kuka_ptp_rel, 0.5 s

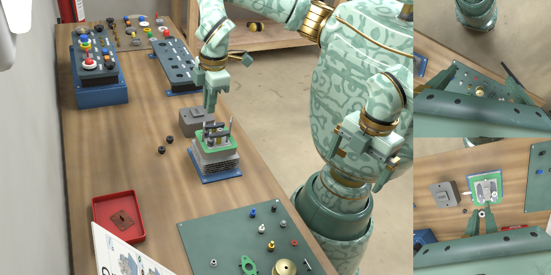R joints 120 46 -106 107 -109 104 -142, 468 -223 197, 0 -1 -100, 23 97 -1, 13. L joints 131 39 -110 132 136 -88 112, 340 137 198, 0 -1 -100, 0 100 -1, 110. Torso joints 320. Base. Camera 958 368 740, -49 -59 -65, -80 59 6

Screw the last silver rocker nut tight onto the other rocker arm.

R: PTP_REL {A1 -2.48, A2 1.30, A3 -1.71, A4 5.12, A5 -1.26, A6 -4.56, A7 -12.12}
R: GRIP(0.1)
L: PTP_REL {A1 0.03, A2 0.01, A3 0.01, A4 0.06, A5 0.00, A6 0.02, A7 0.04}
